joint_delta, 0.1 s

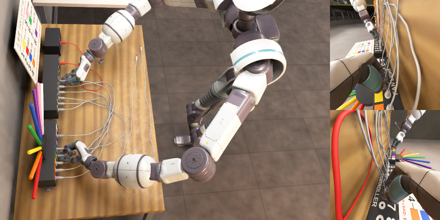R joints 70 38 -84 78 -16 1 18, 871 -100 47, 86 6 -50, 0 99 12, 0, tips 20 45 153, 24 72 155, 9 56 79. L joints 78 52 -96 68 16 24 -7, 869 343 47, 86 -5 -50, -1 99 -12, 0, tips 19 -46 153, 26 -72 156, 9 -56 79. Torso joints 540. Base. Camera 694 1027 1608, -19 -50 -85, -98 13 15

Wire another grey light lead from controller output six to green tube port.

R499494503487499507499500t502523491i504478491m500499501 L501493498487499506504501t506476491i502524490m500501501 B500500500
